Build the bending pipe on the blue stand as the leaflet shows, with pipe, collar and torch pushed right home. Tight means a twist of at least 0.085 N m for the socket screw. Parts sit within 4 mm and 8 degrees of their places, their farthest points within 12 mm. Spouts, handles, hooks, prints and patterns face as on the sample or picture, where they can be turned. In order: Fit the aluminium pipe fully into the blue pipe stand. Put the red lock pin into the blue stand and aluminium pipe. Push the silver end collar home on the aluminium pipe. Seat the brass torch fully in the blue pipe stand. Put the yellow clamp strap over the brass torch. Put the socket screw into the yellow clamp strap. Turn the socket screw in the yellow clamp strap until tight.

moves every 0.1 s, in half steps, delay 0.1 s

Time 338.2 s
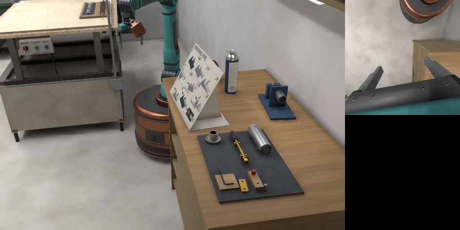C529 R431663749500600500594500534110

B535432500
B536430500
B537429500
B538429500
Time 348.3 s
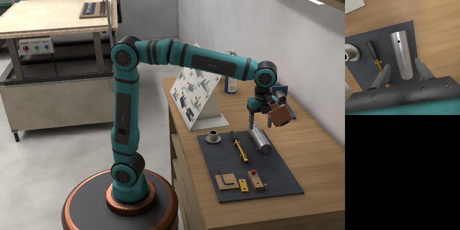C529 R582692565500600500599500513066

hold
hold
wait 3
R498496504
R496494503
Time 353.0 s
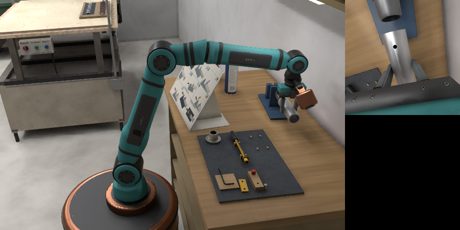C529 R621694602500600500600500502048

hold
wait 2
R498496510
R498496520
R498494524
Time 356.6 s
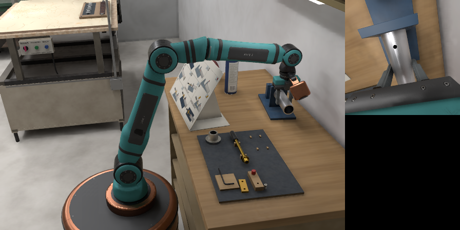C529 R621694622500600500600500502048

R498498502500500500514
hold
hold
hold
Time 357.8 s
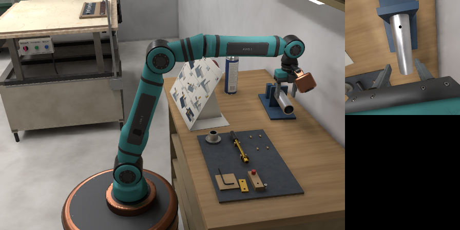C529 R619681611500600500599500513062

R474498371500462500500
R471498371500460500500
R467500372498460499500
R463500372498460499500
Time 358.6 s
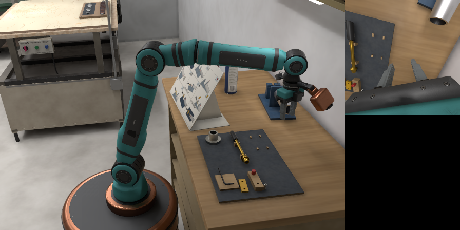C529 R608682566500600501582500558035

R433506388498460499500
R429508390500460500500
R422510395500460500500
R417510398498460501500
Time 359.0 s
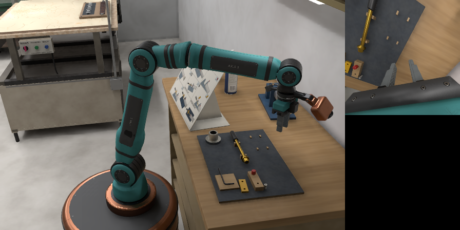C529 R597683546500600501565499576034

R413512400497460500500
R412512402497462499500
R413512403497462499500
R411512404498462501500
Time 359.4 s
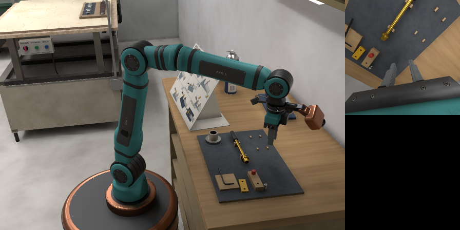C529 R583686529500600500545500589034

R417516410498464501500
R426524423500468500500
R447530445500476500500
R469534469
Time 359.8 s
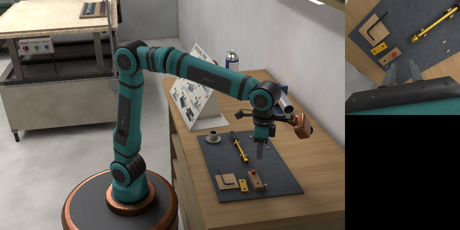C529 R569689513500600500525500597034

R485526489
R493514497
R496504501
hold
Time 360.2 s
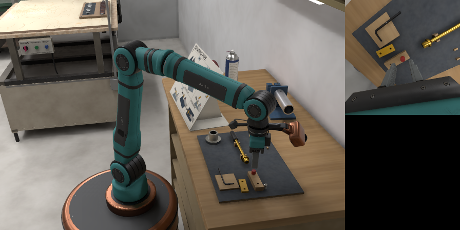C529 R565694509500600500519500598034

hold
hold
R498512502
R498528502
R499542504
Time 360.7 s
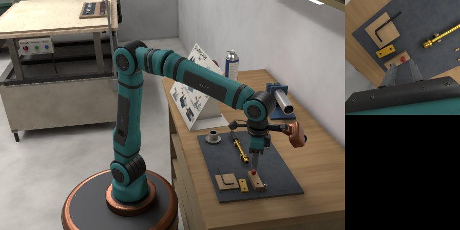C529 R565695509500600500520500598034

R500544502
R498536502
R498524502
R498512502
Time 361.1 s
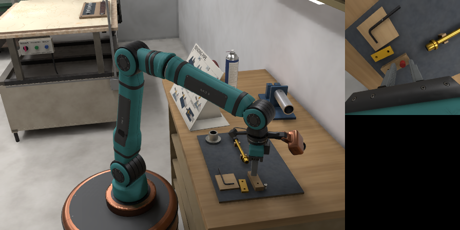C529 R565703509500600500520500598034

hold
hold
hold
hold
R496496503500498500466
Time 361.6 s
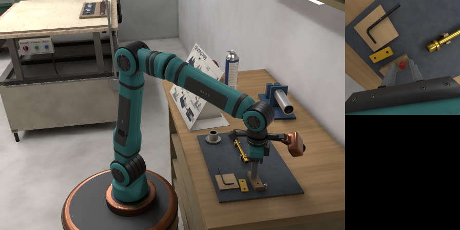C529 R565704509500600500520500598034

hold
hold
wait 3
R498466500
R501436506
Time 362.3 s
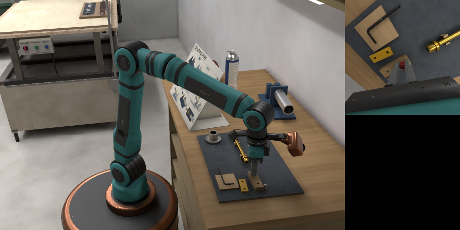C529 R565704509500600500519500598014

R510410529500492500500
R524410561500480500500
R537430593500468500500
R547450614500460500500
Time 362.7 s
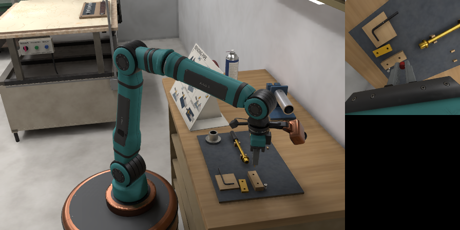C529 R567692513500600500515500599014

R552466626500458500500
R554470628500456498500
R554470630500456498500
R552472630502456498500
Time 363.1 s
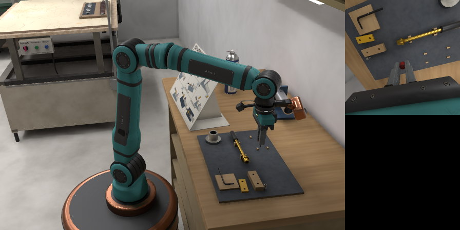C529 R576685533500600499490501600014

R553472631502456500500
R554476630502456500500
R554476630502456501500
R554478629502456501500
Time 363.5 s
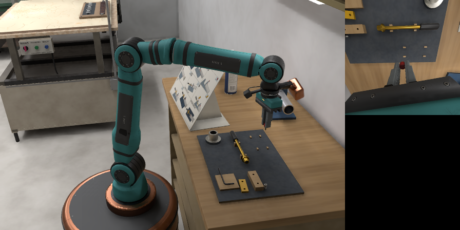C529 R585680555500600499464501593014

R555478631501456498500
R554480631501456498500
R555482631501456498500
R555484632502456501500
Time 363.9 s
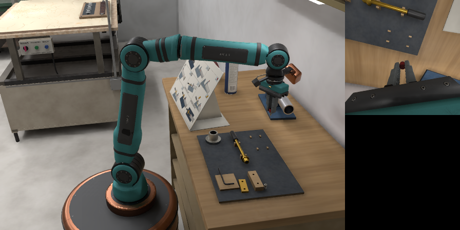C529 R595677577500600499441501581014

R555486631502456501500
R554486632501456501500
R556486631501456499500
R554488631502456499500
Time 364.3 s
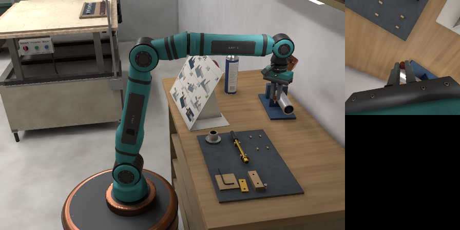C529 R605675599500600499422500563014

R556490632502456499500
R555490628502456499500
R550496618502460499500
R542506602500466500500
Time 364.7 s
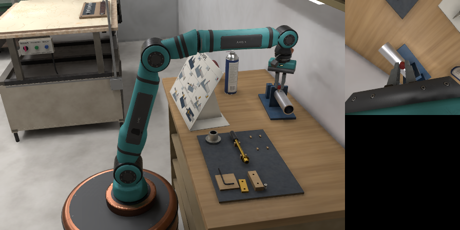C529 R614673622500600499408501540014

R527520569500476500500
R514528538
R503522510
R498510500
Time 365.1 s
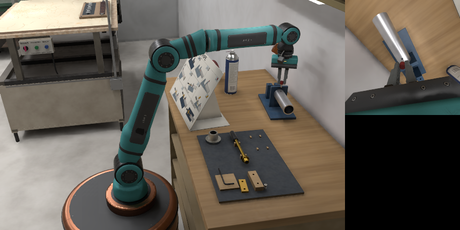C529 R620676636500600499403500524014

hold
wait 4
R500498498
hold
hold
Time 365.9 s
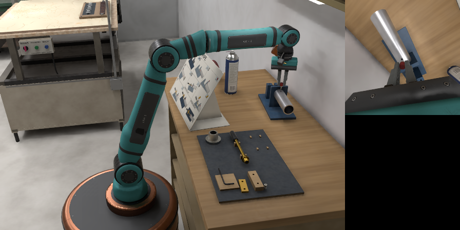C529 R620677636500600499403500524014

R498500499
R497504497
R499508496
R499512496
R499512496
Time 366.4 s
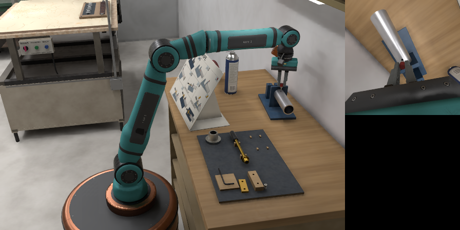C529 R621678636500600499403500524014

R497512497
R497510497
R498510499
R500512498
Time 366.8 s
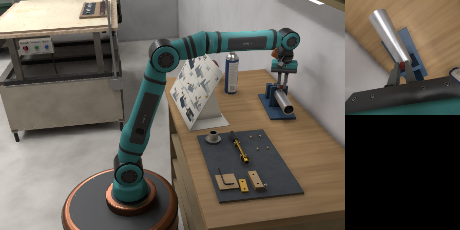C529 R621681635500600499403500524014

R500514498
R500514498
R498510499500500500500
R498506499
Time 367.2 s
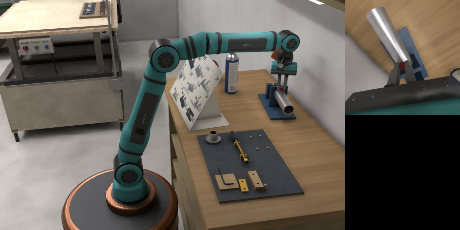C529 R621683635500600500403500524014

hold
hold
R498498499
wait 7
R498498499500500500512
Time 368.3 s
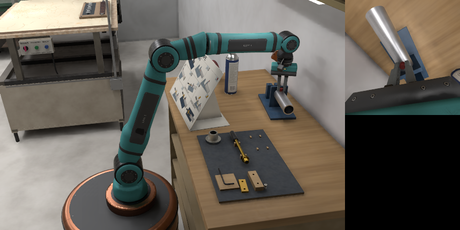C529 R621684635500600500403500524014

hold
hold
R498496500
R498492500
R497472497
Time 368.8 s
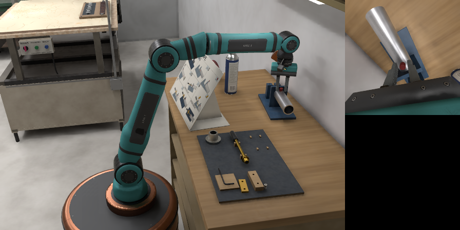C529 R621684635500600500403500524026

R491450490504500499500
R474448463512500497500
R453462433519502493500
R435484408524504490500
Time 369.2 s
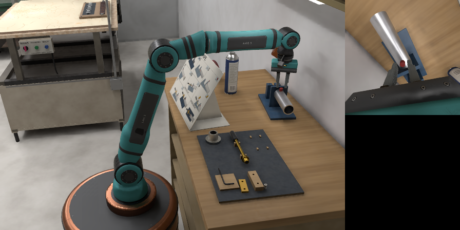C529 R620678633500600502403500524026

R429500399526504490500
R428510398529504490500
R428514400529504490500
R424514401529504491500
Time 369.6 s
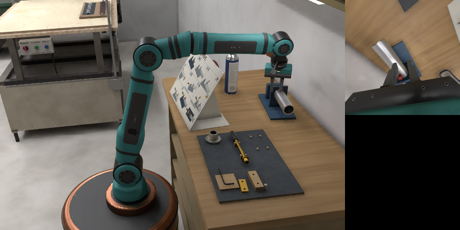C529 R608677617506598517403501526026

R420514405527504490500
R416516409527504490500
R413518414527504491540
R406520418529504491540
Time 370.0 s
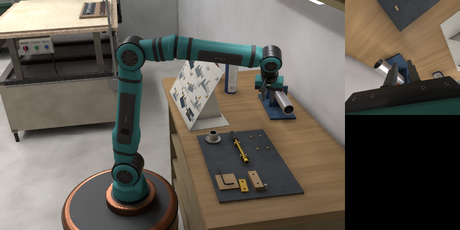C529 R595680600513593534404503528026

R402520424529504491540
R398520431529504491528
R395522438527504492500
R390524445528504492500
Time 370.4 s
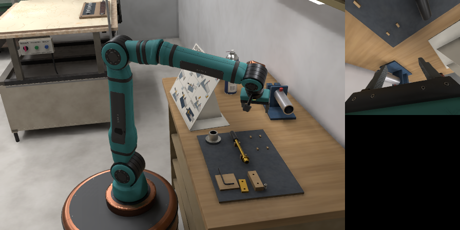C529 R579684587519585550405503531084

R387524448528502493500
R384524453528502493500
R384524454528502493500
R383524456528502493500
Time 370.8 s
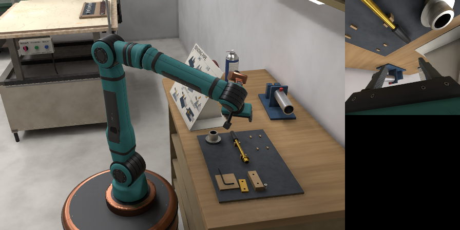C529 R560688577524573563406503533084

R383524457528502494500
R396530466524502496500
R414534476520502496500
R448538491512500498500
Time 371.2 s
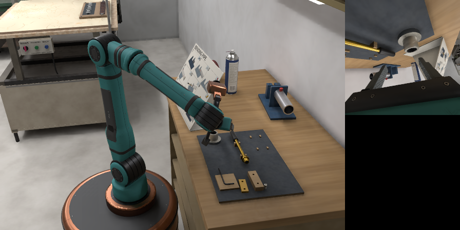C529 R541692570529560574407501536084

R474534502
R492522506
R498510504500500502500
hold
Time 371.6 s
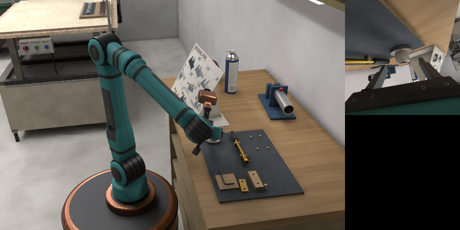C529 R534699569530556577407501536084

hold
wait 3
R498498502
R498498504
hold
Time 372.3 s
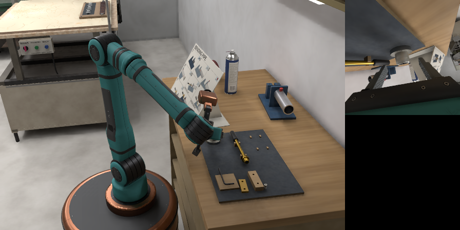C529 R534699569530556577407500536084

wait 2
E501502
E511515
E529540
E553574
